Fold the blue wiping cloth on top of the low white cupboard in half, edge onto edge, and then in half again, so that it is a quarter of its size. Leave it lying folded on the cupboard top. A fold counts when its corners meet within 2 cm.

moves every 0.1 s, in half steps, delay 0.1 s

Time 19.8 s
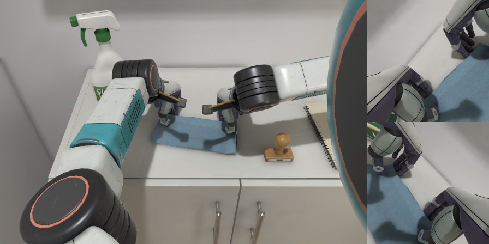C545 R521642391500600500483500599024t515528622i521569623m504566623r487567619l472568608e608584372 L487642398500600500467500406025t515472622i521432623m504433623r487432619l472435607e470583296

R502502494i500495500m500496500r500495500l500495500 L498500496t500496500i500504500m500505500r500505500l500503500
R502502494t500504500i500494499m500495500r500495500l500495500 L498502496t500496500i500504500m500505500r500505500l500503500
R502502494t500503500i500493499m500495500r500495500l500495500 L499502494t500496500i500505500m500505500r500505500
R502502494t500503500m500495500r500495500l500495500 L497502493t500496500i500506499m500505500r500505500l500502500
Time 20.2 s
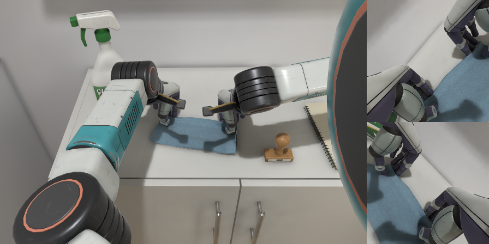C545 R522642390500600500483500599013t515533622i521562623m504560623r487561619l472561608e608584372 L487642397500600500467500406017t515468622i521435623m504439623r487438619l472439607e469584295

R502504494t500503501m500495500r500495500l500495500 L497502493t500496500i500506499m500505500r500505500l500502500
R502504494t500503500i500497499m500495500r500495500l500495499 L497502493t500496500i500505499m500505500r500505500l500502500
R502502494t500503501i500496499m500495500r500495500l500495499 L499502494t500496500m500506500r500505500l500502500
R502502494t500504500m500495500r500495500l500495499 L498502496t500495500i500502499m500506499r500505500l500503500
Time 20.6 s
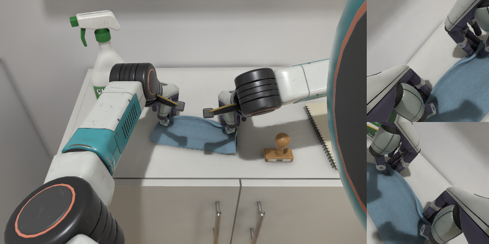C545 R522642389500600500483500599005t515537622i521558622m504554623r487555619l472555607e608584372 L486642395500600500467500406008t515465622i521440622m504443624r487444619l472441607e467584293

Rt500504500i500501500m500494499r500495500l501500500 Lt500495500i500501500m500507499r500505500
Rt500506500m500493499r500495500l501499500 Lt500494500m500508499r500505500l500503500
Rm500497498l500498499 Lt500493499i500499500r500504500l500504499
Rt500502499i500501500 Lt500497499i500501500m500503498l500505499
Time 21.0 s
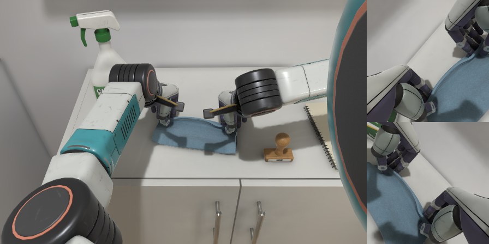C545 R522642388500600500483500599003t515538623i521559622m503553625r487549620l473553607e608584372 L486642395500600500467500406005t515463623i521440622m504447625r487450619l472444607e466584293

R501506498m501497498 Li500504499l500505499
Rl500499500
Ri500501500m500497499
Ri500502501
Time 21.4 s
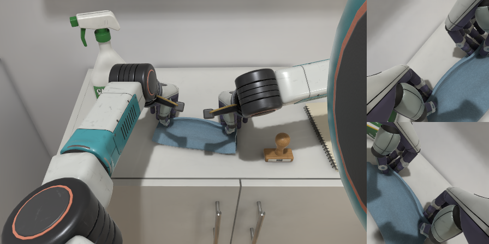C545 R522642388500600500483500599004t516538622i521560622m504553624r487548620l472550606e608584372 L486642395500600500467500406004t515463623i521443622m503447624r487452619l472450606e466584293

R501500498t501516494i500498500m501493497r500505500l501505501 L498498499
R501492498t503529485i499489497m501489495 L500490497
R501484496t505538476i499481493m502485492r500504500l500504501 L499482494
R500476490t505536477r501500500l500500501 L498476486
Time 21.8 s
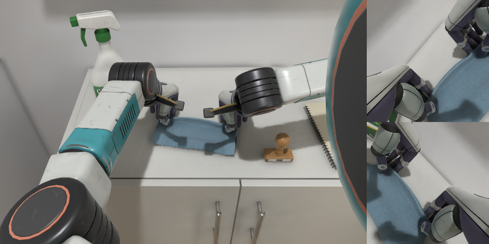C545 R522641388500600500483500599000t516542621i521559622m503553624r487552619l473554607e608584372 L486640395500600500467500406003t515463623i521443622m503448623r487452619l472450606e466584293

R499472484r500499500 L498474479t502484494i500503499m501505498r500498500l500498501
R499474484m503488494 L499474477t504471485i499511496m501509495
Rt504531479i500483494l500499500 L499486484t507460475i499518493m501512493
R503506502r500499500 L501506498t506463476m501513493
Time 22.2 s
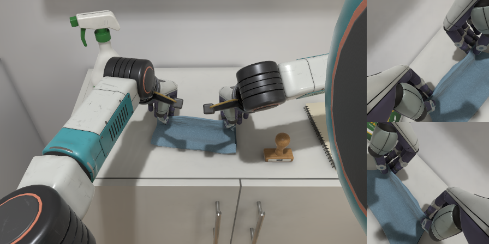C545 R522636385500600500483500599000t517546620i520559622m503548622r487551619l472553607e608583373 L485635391500600500467500406000t515459622i520443621m503448623r487450619l472448607e460582289

R503522510t504531479i499482494 L504520508
R503526510m502490495l500499500 L503524510
R501520506 L501520506t505465477i502519493
R499510502t504531479i499480493m502488494r500499500l500499500 L499512502
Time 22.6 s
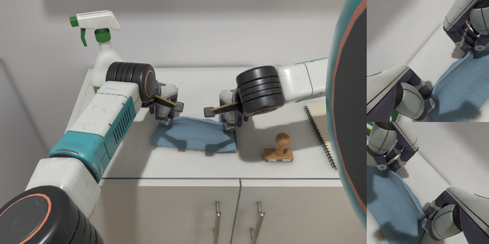C545 R522640387500600500483500599000t517547620i521560622m504548623r487550620l472553607e609584372 L486639392500600500467500406000t517458621i519443621m508447624r487450619l472448607e462583290

Rl500499500 Lt504464477i500519492m497514493r500501500l500501500
Rt503532478r500498500 Li498520492m497515493r500502500
R501500498l500499500 L503498500t503462476i496521491m498517492l500502500
Ri497479492l500499500 Lt501463477m502512495
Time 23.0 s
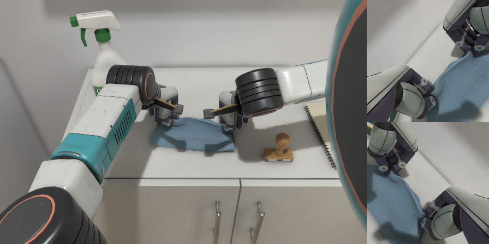C545 R522641387500600500483500599000t519547620i523560622m504547623r487549620l472551607e608584372 L486640392500600500467500406000t519454620i526442622m503454621r487451619l472449606e463584290

Rt502533478 Li496524490
Rt502533478r500499500l500499500
Rt501534478i492478492
Rt500534478 Lt504466476i499527489
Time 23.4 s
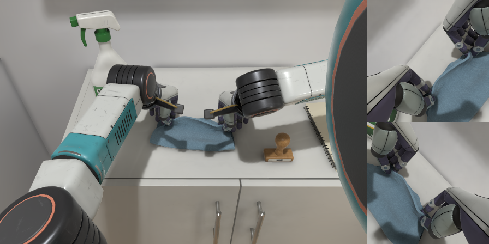C545 R522641387500600500483500599000t522549620i529559622m505542620r487548620l472550606e609584372 L486640392500600500467500406000t517452621i521439622m503453623r487452619l472450606e463584290

hold
Ri496475490
Rm501493496
Ri498475491m501493496 Li499525491
R500498500t501521486i499482494m500501499r499506501l499505501 L500500500t502477485i499519494m501503497r499494501l499495501
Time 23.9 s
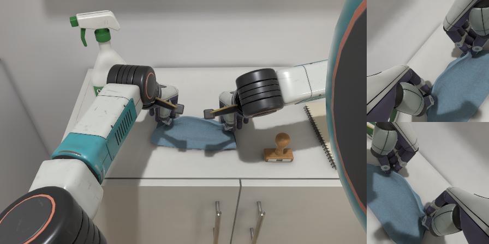C545 R522641387500600500483500599000t519551620i521562623m504543621r487548620l472550606e609584372 L486640392500600500467500406000t517452621i521439622m503453623r487452619l472450606e463584290

R500498503t498493499i500499499m500515502r499519501l500513502 L500500503t499503497i500501499m500487500r499484502l499487502
R499500504t497473502i501510501m499527503r499523500l499523501 L501500506t498524501i501487501m499476501r500476500l499477502
R499500504t496467502i500513500m500537505r500520499l501523500 L503498507t498528502i500484501m499471502r500478499l501477500
R499498504t495465501i500515500m500530501r502510499l501515499 L503498507t497530502i500482500m501480500r501487499
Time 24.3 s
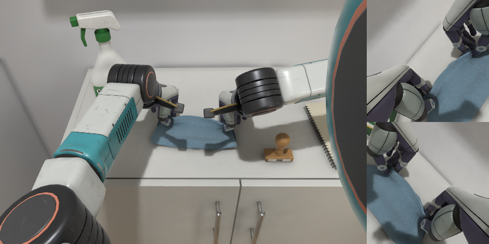C545 R522641388500600500483500599009t518539621i521567623m504558622r486566620l471567608e609584372 L486640393500600500467500406012t517463621i521434623m503438623r487434621l471434608e463584291

R499498504t498484500i500511499m501520498r501508499l502508499 L504498505t499514500i500493499m502489499r501493499l502492499
R499500504i500505500m501507498 L504500505t499504499m501497499
Rt500498500i500499500m500501500r500503500l500501500 L501500506t500499500i500502500m500499500
R499498504t501514497i500488499m500493500r500498500l500498500 L501498506t500496500i500503500m500502500r500502500l500502500
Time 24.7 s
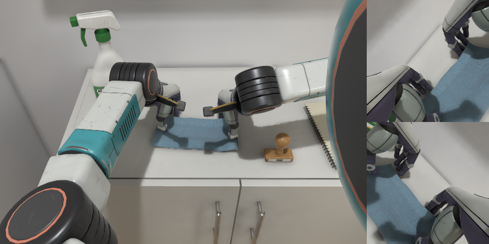C545 R522641389500600500483500599050t515516622i521580623m505582622r487577619l473578607e608584372 L487641395500600500467500406044t515482622i521423623m504423623r488423619l473422607e466584292

R499496504t503529491i499480497m500488499 L504496505t500499500i500501500m500501500r500499500l500499500
R499494504t504536487i499478496m500486498r500497500l500497500 L504494505r500499500l500499500
R499492504t503526490i499483496m500488498r500495500l500495501 L503492507t500501500i500499500m500499500
R500486503t498479507i501514503m499504502r500503500l500503500 L501484506
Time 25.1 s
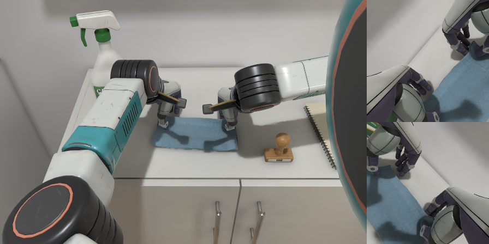C545 R521640390500600500483500599005t518545613i520560620m505570621r487574619l472575607e608584372 L487640396500600500467500406041t515481622i521424623m504424623r488423619l473421607e467584293

R502476501t497469510i501519503 L503476502
R500464500506500502500t497466508i501520502 L499466494507500497500e475484487
R501458498515500503500t499487502i500507500 L495458487513500495500
R501458491518500503500t500499500i500500499 L494456481516500494500
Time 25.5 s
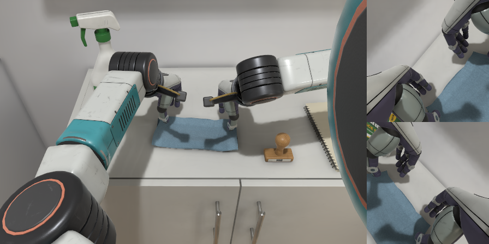C545 R522633391499600505483495598048t515514622i521579623m504576623r487577619l472579607e609582373 L487632396502600505467506406042t515481622i521424623m504423623r488423619l473421607e462580291

R501462488518500503500t500504500i500497500 L497462483516500494500
R500476493 L500478490511500495500
R500492497504500501500 L501494496504500498500
hold
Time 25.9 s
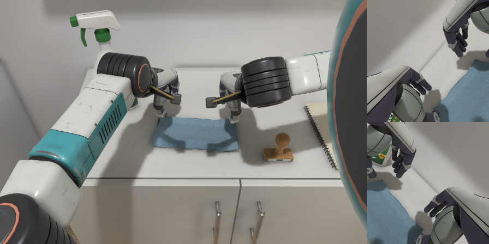C545 R522628389498599513483486598043t515518622i521576623m504576623r487577619l472579607e609581373 L487627393505599513467514407042t515481622i521424623m504423623r488423619l473421607e457581286

hold
L500498500
hold
R496498499500494500500t500504500i500497500m500497500r500497500l500497500 L492492494
R487496498498484499500t501503499i500499500m500499500r500495500l500495501 L475478480
R477492498497474498500t501515496i500492499m500496499 L456464466
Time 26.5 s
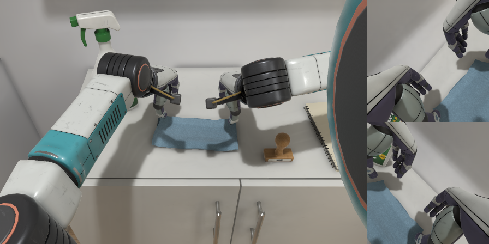C545 R521628389497599514482486597042t515519622i521576623m504575623r487577619l472578607e609581373 L486627393504599513467514407042t515481622i521424623m504423623r488423619l473421607e456581285

R470492498497468498500t500502500i500498500m500498500r500499500e498486503 L445458453
R465494497498464496500t500504500i500497500r500499500e501486506 L440458447
R465496497498464496500t501513497i500492499m501495499 L438458443
R465498497497464498500t500499500i500501500m501500500 L440464440e454480440
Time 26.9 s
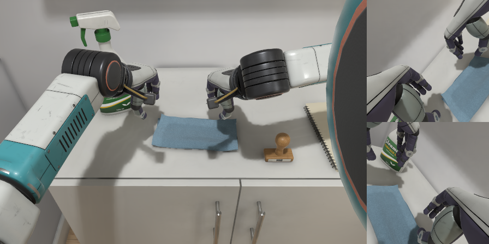C545 R515626389497599511459489591031t515526621i521572623m504572623r487573619l472574608e609579373 L475619384504599514467514407042t515481622i521424623m504423623r488423619l473421607e446578276

R465498497497462498500t500495501i500502500 L439468437
R467500498497462498500m500502501 L438470436
R467502498498464499500 L439474434
R465502497498464499500 L447478440
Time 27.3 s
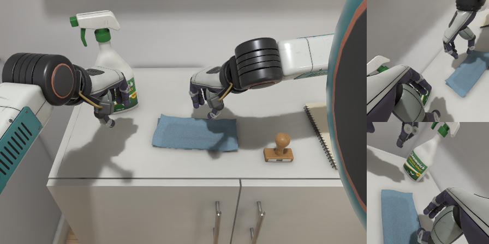C545 R507627388497600508435492576031t515525622i521571623m505572623r487572619l472574608e608578374 L461611370504599514467515407042t515481622i521424623m504423623r488423619l473421607e437575262

R465504497497464498500 L459482451
R466504500497464498500 L472490467
R467506498497462498500 L486496485
R467506498497462498500
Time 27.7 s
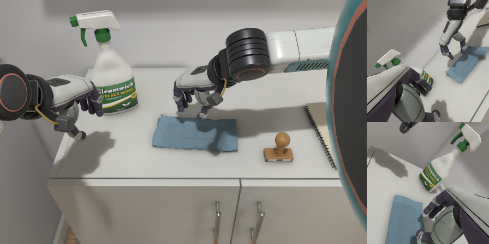C545 R499627388497600505417495555033t515523622i521572623m504572623r487572619l472574608e604578375 L452608359505599514467514407042t515481622i521424623m504423623r488423619l473421607e432574251

R467506498497464498500
R465508497497464498500
R465508497497464498500e465496507
R470506498500466497500
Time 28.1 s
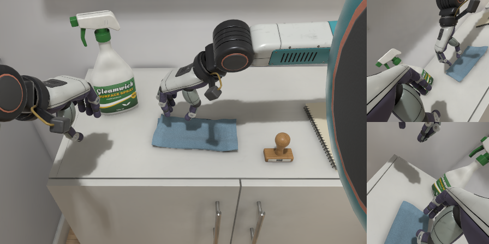C545 R492629387498600501404498529033t515523622i521572623m504572623r487572619l472574608e598579376 L451608359505599513467514407042t515481622i521424623m504423623r488423619l473421607e432574250

R477504498500472497500
R484504498498482499500
hold
R500500500500498500500
